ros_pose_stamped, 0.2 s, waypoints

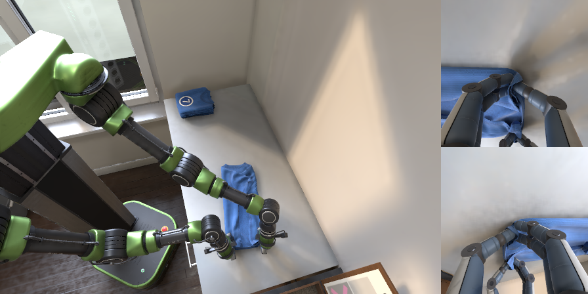R 623 96 817, 17 33 -93, -64 75 16, 0, tips 0 -7 140, 12 8 143, -12 7 143. L 737 161 816, -2 5 -100, 38 -92 -6, 0, tips 0 7 140, 12 -10 143, -12 -11 143. Base. Camera 660 -137 1925, -21 51 -83, 92 39 1
right_pose: {position: {x: 0.6226, y: 0.0965, z: 0.8171}, orientation: {x: -0.325, y: 0.927, z: 0.131, w: 0.135}}
right_gripper: {position: 0.0000}
right_thumb: {thumb_x: 0.0000, thumb_y: -0.0069, thumb_z: 0.1396}
right_index: {index_x: 0.0115, index_y: 0.0084, index_z: 0.1428}
right_middle: {middle_x: -0.0115, middle_y: 0.0071, middle_z: 0.1430}
left_pose: {position: {x: 0.7369, y: 0.1609, z: 0.8157}, orientation: {x: -0.980, y: -0.195, z: 0.007, w: 0.028}}
left_gripper: {position: 0.0002}
left_thumb: {thumb_x: 0.0000, thumb_y: 0.0066, thumb_z: 0.1404}
left_index: {index_x: 0.0115, index_y: -0.0101, index_z: 0.1434}
left_middle: {middle_x: -0.0115, middle_y: -0.0112, middle_z: 0.1433}
base: {forward: 0.0000, left: 0.0000, turn_left: 0.000}

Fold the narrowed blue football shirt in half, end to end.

right_pose: {position: {x: 0.6224, y: 0.0989, z: 0.8139}, orientation: {x: -0.327, y: 0.925, z: 0.144, w: 0.129}}
right_thumb: {thumb_x: 0.0000, thumb_y: -0.0059, thumb_z: 0.1407}
right_index: {index_x: 0.0115, index_y: 0.0074, index_z: 0.1423}
right_middle: {middle_x: -0.0115, middle_y: 0.0058, middle_z: 0.1423}
left_pose: {position: {x: 0.7361, y: 0.1635, z: 0.8124}, orientation: {x: -0.980, y: -0.195, z: 0.009, w: 0.032}}
left_gripper: {position: 0.0000}
left_thumb: {thumb_x: 0.0000, thumb_y: 0.0027, thumb_z: 0.1390}
left_index: {index_x: 0.0115, index_y: -0.0063, index_z: 0.1425}
left_middle: {middle_x: -0.0115, middle_y: -0.0062, middle_z: 0.1423}
base: {forward: 0.0001, left: -0.0001, turn_left: 0.000}
